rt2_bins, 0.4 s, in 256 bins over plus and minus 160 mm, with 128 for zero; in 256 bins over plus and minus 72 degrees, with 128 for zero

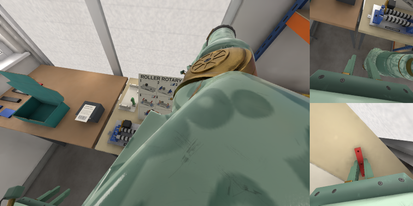R 138 -674 12, 0 -1 -100, -28 -96 1, 15. L 338 144 154, 16 -45 -88, -94 -33 0, 32. Base. Head -60 55. Camera 61 -62 671, 29 -49 -82, -86 -50 0

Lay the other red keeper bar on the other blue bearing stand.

0 130 130 148 128 128 128 255 128 128 128 128 128 128 181 128 128 128 128 128
